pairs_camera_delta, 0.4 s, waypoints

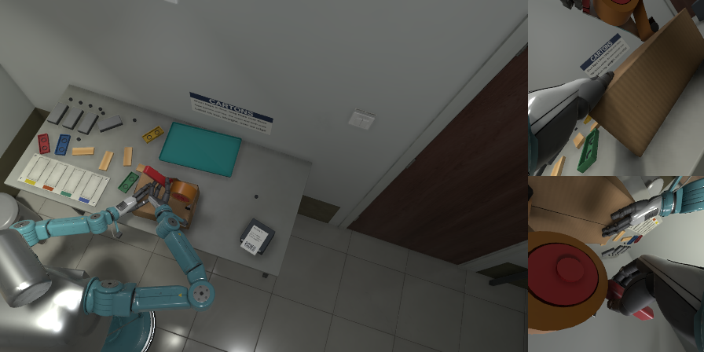R -401 21 1569, 21 -89 39, -89 -1 45, 16, tips 8 30 124, 23 59 124, 4 63 125. L -562 129 1770, 23 5 97, -60 80 10, 30, tips 55 -104 74, 26 -143 97, 4 -154 102. Base. Camera 1758, 8 -40 -91

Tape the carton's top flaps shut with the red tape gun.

R: position x=-4 y=+0 z=+5 rotation rx=+3.1 ry=-12.1 rz=+5.8 grip=-15 thumb thumb_x=+6 thumb_y=+26 thumb_z=-9 index index_x=-3 index_y=-13 index_z=-5 middle middle_x=+0 middle_y=-10 middle_z=-4 | L: position x=-3 y=+3 z=+11 rotation rx=-0.5 ry=-1.5 rz=+0.2 grip=-3 thumb thumb_x=-2 thumb_y=+0 thumb_z=+1 index index_x=+0 index_y=+3 index_z=+4 middle middle_x=-2 middle_y=+4 middle_z=+4 | base forward=+0 left=+0 turn_left=+0.0
